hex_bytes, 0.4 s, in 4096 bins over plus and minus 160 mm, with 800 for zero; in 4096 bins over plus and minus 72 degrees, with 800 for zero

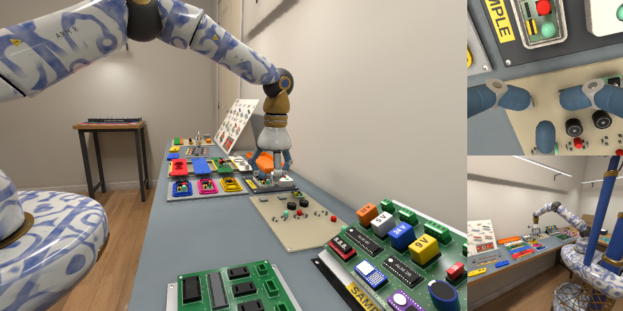R 109 214 545, 0 100 0, 88 0 -48, 29, tips 0 -23 132, 19 11 133, -19 11 132. Base. Camera 265, 0 26 97, 100 -2 0

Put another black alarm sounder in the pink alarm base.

785BB683D8027FF6F3CC5800800800800800800800800800800800800
